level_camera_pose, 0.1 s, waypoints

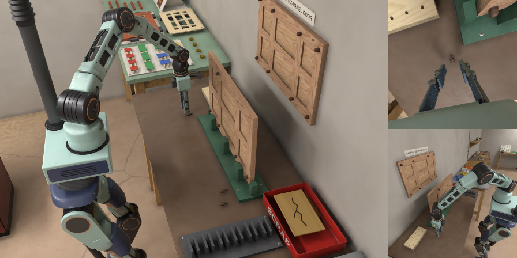R -91 1121 1596, 4 100 1, 27 0 -96, 40. Base. Camera 1953, -3 62 79, 100 5 0
R477780649504600501527500404040 B500500500

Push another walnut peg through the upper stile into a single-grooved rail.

R477781649504600502527501404040 B500501500
